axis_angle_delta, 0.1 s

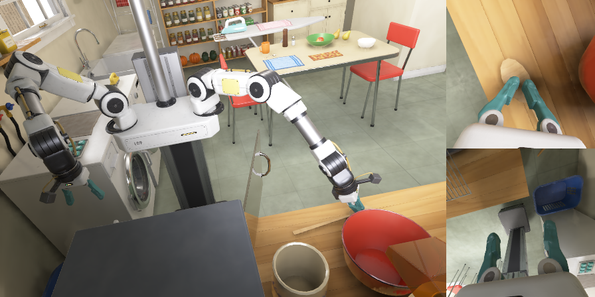R 454 -210 236, 0 0 -100, 0 -100 0, 72. L 518 594 23, 31 42 -86, 81 -58 0, 6. Camera 1008 181 743, -79 2 -61, 13 98 -13

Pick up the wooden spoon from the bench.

right position: 0.0 0.0 0.0; rotation: 0.54 -0.84 0.02 0.1
left position: -0.3 -3.4 0.1; rotation: -0.58 0.44 0.68 6.6; gripper: 0.8
